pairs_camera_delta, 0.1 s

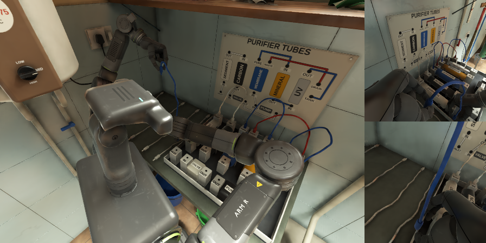R -14 70 779, -27 59 76, 56 -55 62, 30, tips 15 24 124, 23 69 126, 6 69 125, -10 41 66, -21 39 60. L -93 -237 713, 19 98 8, -95 20 -24, 3, tips 15 -34 124, 16 -58 124, 7 -46 63, -10 -43 55, -22 -42 50. Base. Camera 1569, 0 -76 -65

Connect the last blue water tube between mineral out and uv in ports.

R: position x=-5 y=-3 z=+3 rotation rx=+0.1 ry=+0.0 rz=+0.1 grip=+1 thumb thumb_x=+0 thumb_y=+0 thumb_z=+0 middle middle_x=+0 middle_y=+0 middle_z=+0 little little_x=+0 little_y=+0 little_z=+0 | L: position x=+0 y=+0 z=+0 rotation rx=-0.1 ry=+0.0 rz=+0.0 grip=-3 thumb thumb_x=+1 thumb_y=-12 thumb_z=-4 index index_x=+2 index_y=+12 index_z=-4 middle middle_x=+0 middle_y=+0 middle_z=-1 ring ring_x=+0 ring_y=+0 ring_z=+0 little little_x=+0 little_y=+0 little_z=+0
